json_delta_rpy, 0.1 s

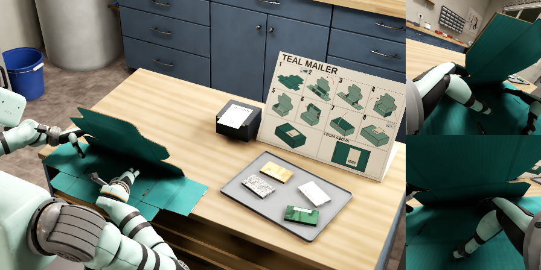R 461 -8 12, 30 73 -61, 94 -33 6, 81, tips 13 -19 99, 18 98 99, 5 99 100. L 514 110 59, -15 -94 -32, -98 19 -10, 79, tips 13 7 104, 17 -86 105, 2 -84 105. Base. Camera -513 -867 1178, 68 39 -62, 48 -88 -2

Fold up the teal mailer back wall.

{"right": {"thumb": {"thumb_x": 1.2, "thumb_y": -0.4, "thumb_z": -0.2}}, "left": {"position": {"x": 8.2, "y": 1.2, "z": 0.1}, "rotation": {"roll": 1.1, "pitch": 3.8, "yaw": 0.6}}}
